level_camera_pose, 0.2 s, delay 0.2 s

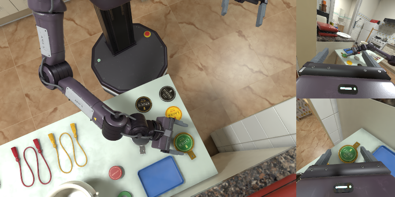R 123 894 74, 78 61 -15, -19 0 -98, 95. L 292 655 435, -22 7 -97, -96 -20 21, 110. Camera 1713, 0 97 25, 100 0 0
R531724268578561485481500402095 L573664359478507403404480521110

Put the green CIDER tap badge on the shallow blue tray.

R533732266578561485482500402095
